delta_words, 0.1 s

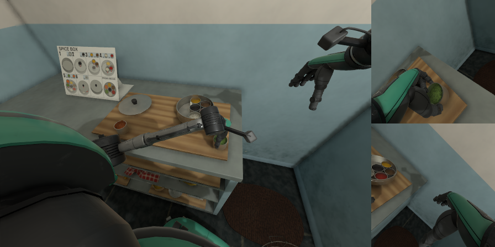R 341 250 342, 0 100 0, 10 0 100, 96, tips 15 -12 123, 21 106 124, 4 106 125, -13 107 122, -28 104 102. L 122 452 328, 0 100 0, -51 0 -86, 36, tips 15 -12 124, 15 -82 125, 6 -43 75, -10 -40 66, -21 -39 60. Base. Camera 505, -4 73 68, 100 5 0

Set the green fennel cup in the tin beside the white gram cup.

R right 0 L right 0 close 16t500492500i501508500m500500497r500500497l501500497
